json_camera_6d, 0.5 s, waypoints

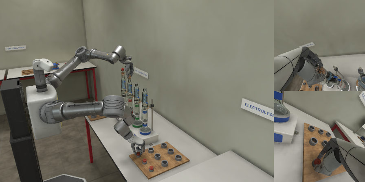R 12 417 1417, 2 94 35, 100 1 -8, 10, tips 15 31 134, 17 66 135, 7 47 79, -11 43 69. L -60 -127 1687, 2 94 35, -45 32 -83, 22, tips 15 -30 134, 26 -68 135, 6 -69 135, -11 -46 60. Base. Camera 924, -2 -94 -35
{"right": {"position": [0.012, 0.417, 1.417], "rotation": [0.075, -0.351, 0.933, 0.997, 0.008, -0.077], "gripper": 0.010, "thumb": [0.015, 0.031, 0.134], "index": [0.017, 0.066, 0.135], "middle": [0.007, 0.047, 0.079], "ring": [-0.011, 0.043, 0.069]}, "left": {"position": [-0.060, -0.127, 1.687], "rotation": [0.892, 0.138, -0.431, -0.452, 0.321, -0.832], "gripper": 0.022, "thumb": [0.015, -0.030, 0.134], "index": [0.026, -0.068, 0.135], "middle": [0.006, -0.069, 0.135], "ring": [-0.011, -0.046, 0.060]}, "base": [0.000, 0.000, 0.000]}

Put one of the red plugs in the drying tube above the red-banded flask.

{"right": {"position": [0.012, 0.417, 1.417], "rotation": [0.075, -0.350, 0.934, 0.997, 0.007, -0.077], "gripper": 0.000, "thumb": [0.017, 0.051, 0.128], "index": [0.020, 0.048, 0.129], "middle": [0.007, 0.047, 0.072], "ring": [-0.011, 0.044, 0.064]}, "left": {"position": [-0.060, -0.122, 1.689], "rotation": [0.892, 0.138, -0.431, -0.452, 0.320, -0.833], "gripper": 0.007, "thumb": [0.014, -0.047, 0.129], "index": [0.024, -0.061, 0.132], "middle": [0.007, -0.061, 0.132], "ring": [-0.011, -0.046, 0.060]}, "base": [0.000, 0.000, 0.000]}
